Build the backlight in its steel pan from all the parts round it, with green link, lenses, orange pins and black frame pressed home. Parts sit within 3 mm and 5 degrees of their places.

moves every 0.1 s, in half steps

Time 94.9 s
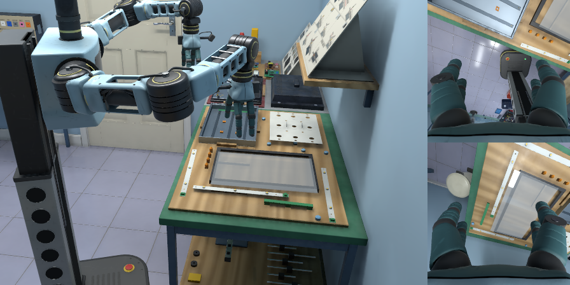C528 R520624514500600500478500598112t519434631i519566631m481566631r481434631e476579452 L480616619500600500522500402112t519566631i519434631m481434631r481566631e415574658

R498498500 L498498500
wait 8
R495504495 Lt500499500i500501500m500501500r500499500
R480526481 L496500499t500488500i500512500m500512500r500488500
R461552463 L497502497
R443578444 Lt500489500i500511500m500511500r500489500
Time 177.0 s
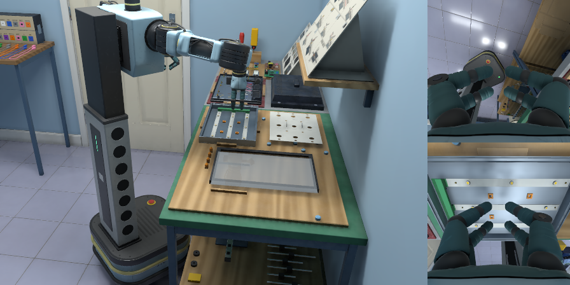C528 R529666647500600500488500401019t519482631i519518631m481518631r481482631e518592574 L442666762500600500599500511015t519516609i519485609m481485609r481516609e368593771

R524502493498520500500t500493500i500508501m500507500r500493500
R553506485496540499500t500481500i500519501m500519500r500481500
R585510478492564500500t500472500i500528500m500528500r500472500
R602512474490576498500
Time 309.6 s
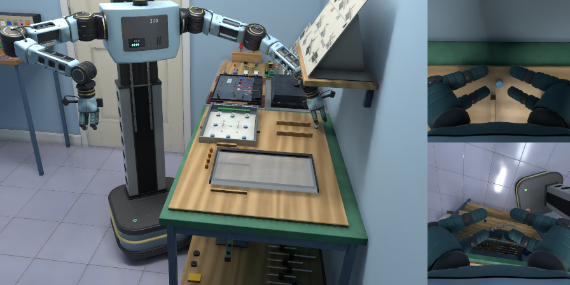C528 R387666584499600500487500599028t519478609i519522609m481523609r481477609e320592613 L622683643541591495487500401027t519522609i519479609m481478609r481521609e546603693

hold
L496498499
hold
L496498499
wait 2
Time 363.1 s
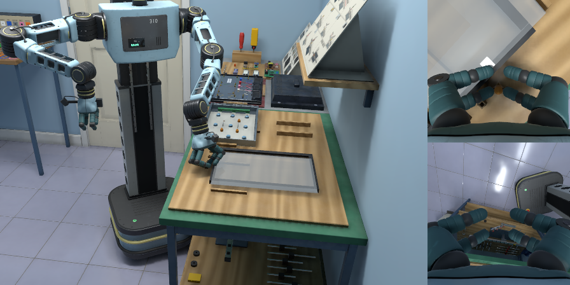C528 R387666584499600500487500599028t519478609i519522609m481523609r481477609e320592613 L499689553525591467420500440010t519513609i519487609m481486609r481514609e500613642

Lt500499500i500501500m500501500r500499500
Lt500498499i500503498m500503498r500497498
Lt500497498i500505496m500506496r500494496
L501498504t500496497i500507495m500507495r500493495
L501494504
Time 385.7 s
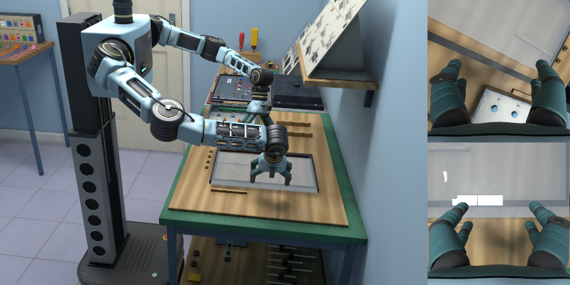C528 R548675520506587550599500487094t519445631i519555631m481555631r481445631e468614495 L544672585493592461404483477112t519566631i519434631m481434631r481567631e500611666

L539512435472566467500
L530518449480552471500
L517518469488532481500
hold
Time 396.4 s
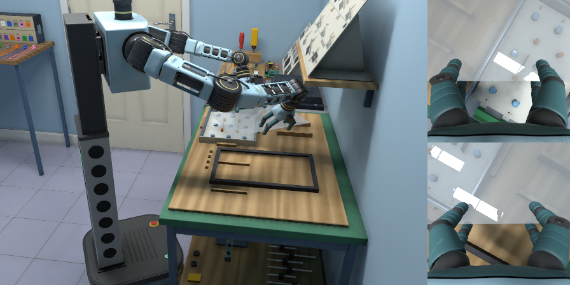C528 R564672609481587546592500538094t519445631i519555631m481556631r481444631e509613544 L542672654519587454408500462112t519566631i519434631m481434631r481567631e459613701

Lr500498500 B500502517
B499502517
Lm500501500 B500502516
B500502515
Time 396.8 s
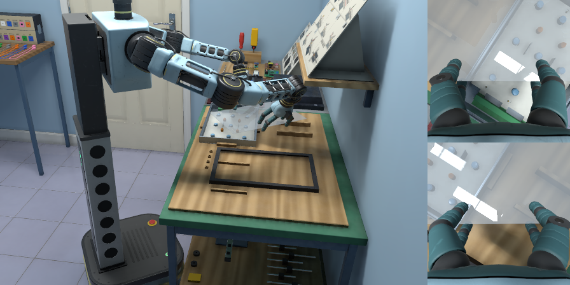C528 R564672617479587545590500543094t519445631i519555631m481556631r481444631e511613550 L539672662521587455409500458112t519566631i519434631m481434631r481566631e453613704

B500501513
B499501511
B500501508
B500501506
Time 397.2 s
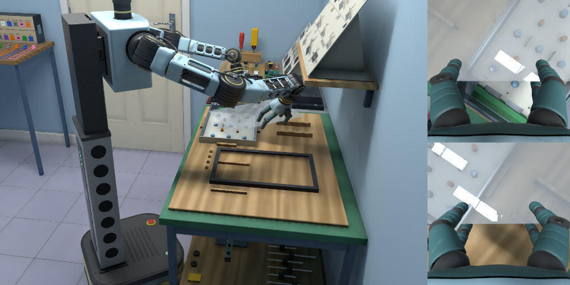C528 R563672622477587545589500545094t519445631i519555631m481556631r481444631e513613554 L537672666523587455411500455112t519566631i519434631m481434631r481566631e450613706

hold
Rr500501500 B500500502
B500501503
Lr500499501 B500501506
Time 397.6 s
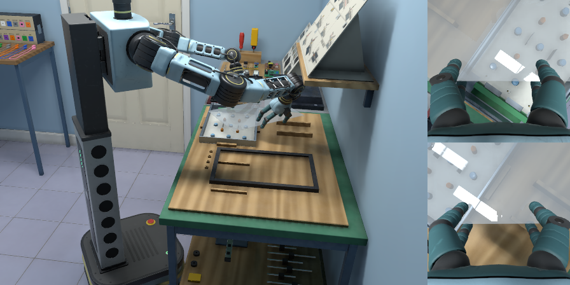C528 R563672623477587544589500546094t519445631i519555631m481556631r481445631e513613555 L536672667523587456411500454112t519566631i519434631m481434631r481566631e449613706

Lm500501501 B500501509
B500501511
Lr500498501 B499502513
B499502515
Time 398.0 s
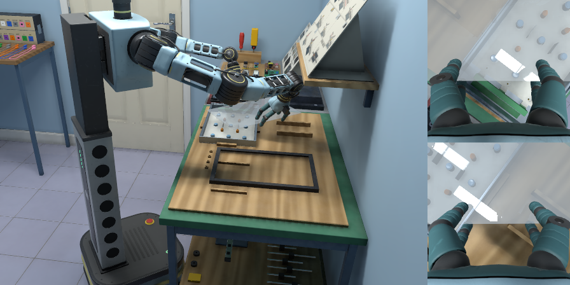C528 R562672629475587544587500549094t519445631i519555631m481556631r481445631e514613559 L534672672524587456413500451112t519566631i519434631m481434631r481566631e446613708

B499502517
B500502518
Rr500499500 B500503517
Lm500501500 B500502517
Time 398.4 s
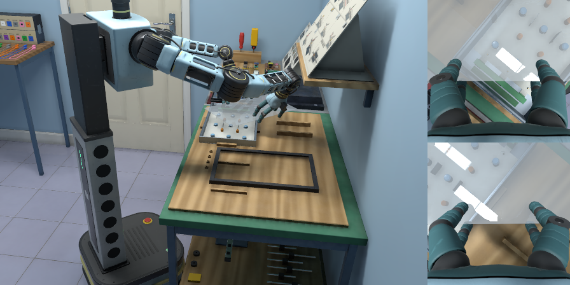C528 R560672638473587542585500553094t519445631i519555631m481556631r481445631e516613565 L530672679526587458415500447112t519566631i519434631m481434631r481566631e440613710

B500502516
B500502516
B499502514
B499501511
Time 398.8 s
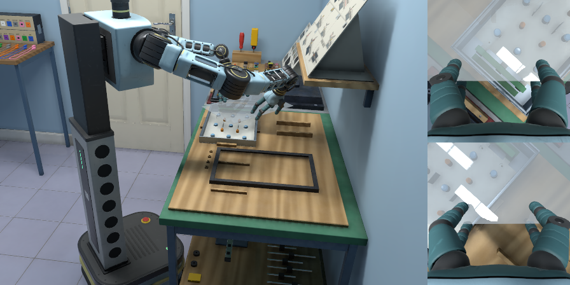C528 R558672645472587541582500557094t519445631i519555631m481556631r481444631e517613570 L526672685528587459418500443112t519566631i519434631m481434631r481566631e435613712

B500501509
Rr500501500 Lr500499500 B500501506
B500501504
B500500502
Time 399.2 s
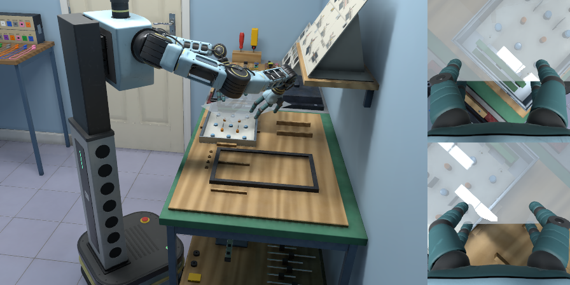C528 R558672648471587541581500558094t519445631i519555631m481556631r481445631e518613573 L525672687529587459419500442112t519566631i519434631m481434631r481566631e433613713

B500501505
B500501509
Rm500499501 B500502513
B500502514
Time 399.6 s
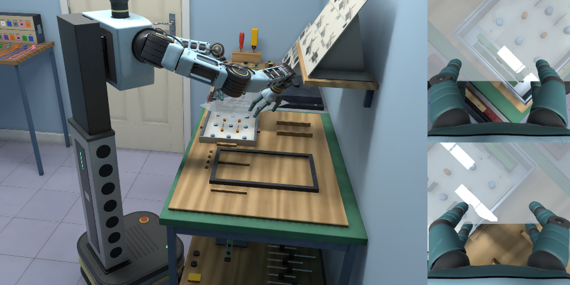C528 R556672652470587540580500560094t519445631i519555631m481556631r481445631e518613576 L523672691530587460420500440112t519566631i519434631m481434631r481566631e430613714

B499502513
B500501509
Rr500500501
hold
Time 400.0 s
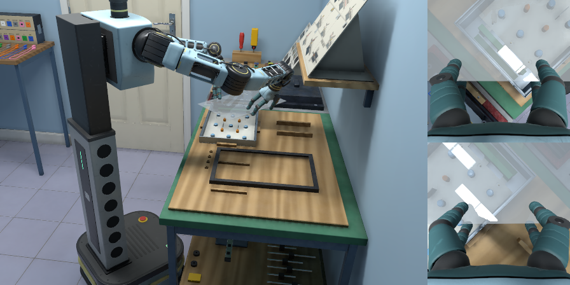C528 R555672656469587539578500562094t519445631i519555631m481555632r481444631e519613579 L520672694531587461422500438112t519566631i519434631m481434631r481566631e427613715

hold
hold
Rm500500499
Rr500500499
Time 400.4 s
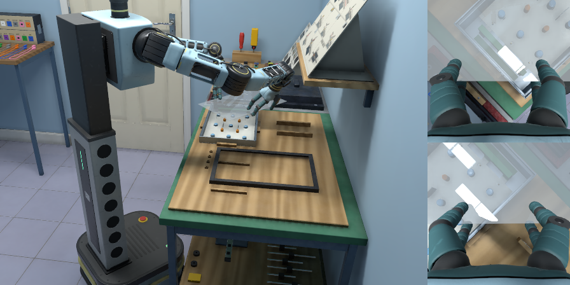C528 R555672656469587539578500562094t519445631i519555631m481555631r481444632e519613579 L521672693531587461421500438112t519566631i519434631m481434631r481566631e427613715

hold
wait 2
R490498498500490500500 L482498480500490498500
R485496493500480500500 L464498459500480498500
R478496489500468500500 L446498439500468498500
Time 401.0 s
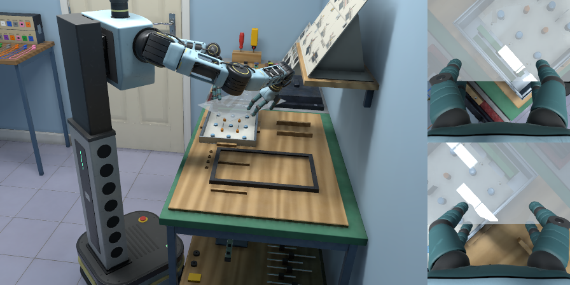C528 R555672655467587538576500565094t519445631i519555631m481556631r481444631e519613580 L519672691533587463424501435112t519566631i519434631m481434631r481566631e424614717

R474496486500464500500 L436496428498462500500
R472496486500460500500 L431496421498460500500
R472498486500458502500r500500501 L432498417498460500500r500498501
R471498485500456502500m500499501 L433498413498460500500
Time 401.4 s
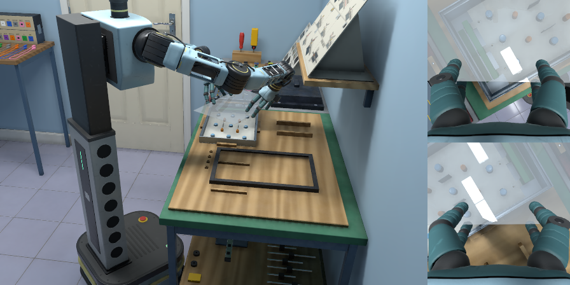C528 R551672652460587530560500580094t519445631i519555631m481556631r481444631e519613582 L508672680541587472441501419112t519566631i519434631m481434631r481566631e415615723

R468498487500456502500 L436498412498458500500
R464498488500456500500 L438498412498458500500
R462496487500458500500 L440498411498458500500m500501501
R459496489500458500500r500501500 L443498414498458498500
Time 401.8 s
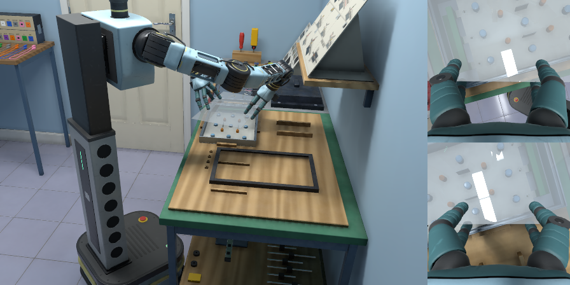C528 R546672650454587519538500593094t519445631i519555631m481555631r481444631e519612585 L498672666546587482462501407112t519566631i519434631m481434631r481565631e413618723

R459498489500460500500 L449498415498460498500r500499500
R463506492500464500500 L457504427498464498500
R469514493500470502500 L466510439498472498500
R476512497 L478510460498482500500m500501500r500500501
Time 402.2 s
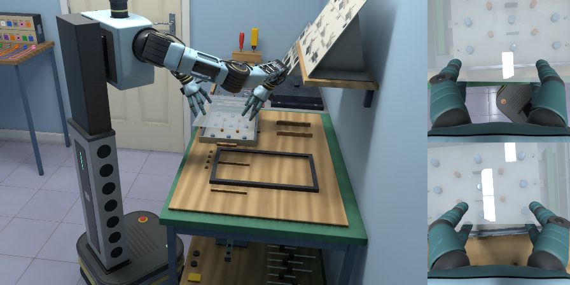C528 R541673648451587509518500598094t519445631i519555631m481555631r481444631e518613585 L491673653550586492483500402112t519566631i519434631m481434632r481565631e415625717

R484508498500490502500
hold
Rr500501500
Lr500499500
L500498500500500498500
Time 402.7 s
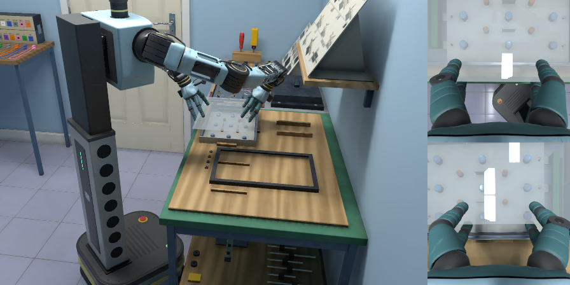C528 R540674647450586507513500599094t519445631i519555631m481555631r481445631e518613586 L489674651550586493487500401112t519566631i519434631m481434631r481566632e416626715

Rm500500499 Lr500500499
Lr500500499
hold
R496504501 L502502500500500500500
R498514502499500504500 L504510501501500504500
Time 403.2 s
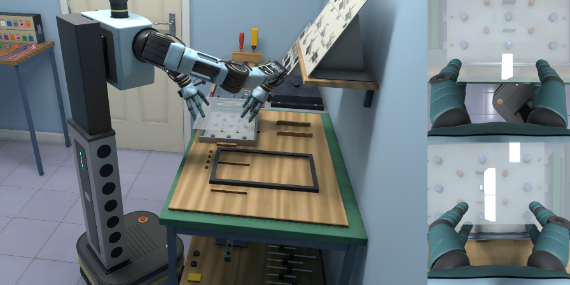C528 R540675647450586507513500599094t519445631i519555631m481556630r481445631e518613586 L489675651550586493487500401112t519566631i519434631m481434631r481566631e416627715

R500524500 L503516503
R498526502m500500501 L503520503
R496524499 L502520502
R494518501 L500518500
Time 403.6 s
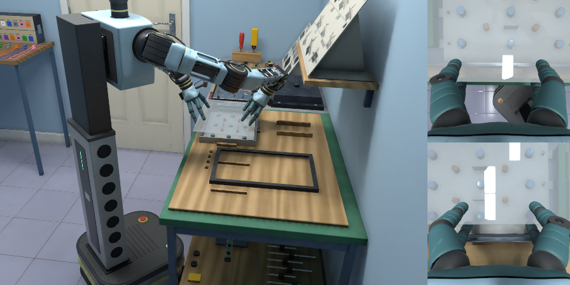C528 R540679648449586506513501599094t519445631i519555631m481556631r481445631e517615590 L490678651548587494487500401112t519566631i519434631m481434631r481566631e416627715

R494514499r500500499 L498514500
R494512499 L498512498
R494510499 L500510500r500500501
R496508501 L500508500
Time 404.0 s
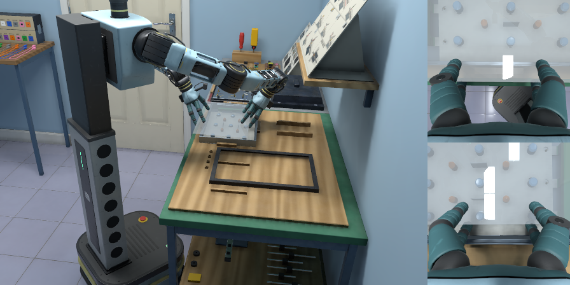C528 R540681647449586506513501599094t519445631i519555631m481556631r481445630e516615590 L490680651548587494487500401112t519566631i519434631m481434631r481566631e416628714

R498504500m500499500 L498504502
R502502500r500500501 L491502502
R504496499 L489498504r500499500
R506490499 L487494503
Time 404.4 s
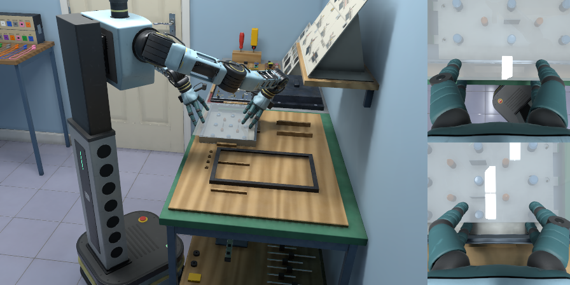C528 R541682647448585506513501599094t519445631i519555631m481555631r481444631e516615592 L489681651548587494487500401112t519566631i519434631m481434631r481566631e415628714

R507478497 L489490502
R505466497 L492488500
R500450498 L494488501m500499500
R498432498e515474477 L496490501r500501500
